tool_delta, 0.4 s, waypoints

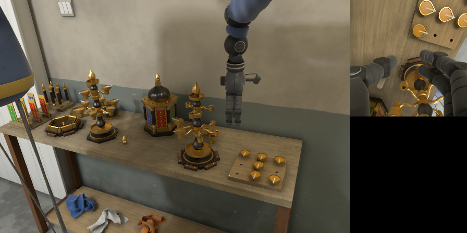R 191 475 951, 1 100 0, -24 0 -97, 37, tips 0 -30 177, 15 29 178, -15 29 178. Camera 643, -3 44 90, 100 6 0

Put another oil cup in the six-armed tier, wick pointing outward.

R538533521499501561500t500500500i500500500m500500500
